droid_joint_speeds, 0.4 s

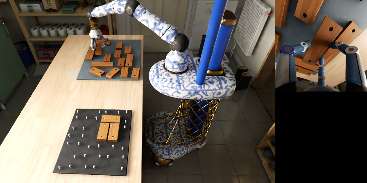R joints 27 57 1 54 -1 68 -28, 613 -277 60, 0 -1 -100, 100 4 0, 56, tips 0 -40 146, 29 19 146, -29 18 146. Torso joints 565. Base. Camera 273 1036 822, 3 -73 -68, -100 -2 -1

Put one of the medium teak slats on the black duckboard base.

[-0.26, -0.36, 0.11, 0.67, -0.10, -0.30, -0.14, 0.71, 0.000, 0.000, 0.000, 0.004, -0.001, 0.002, -0.002, 0.001, 0.001, 0.000, 0.000, 0.000, 0.000]
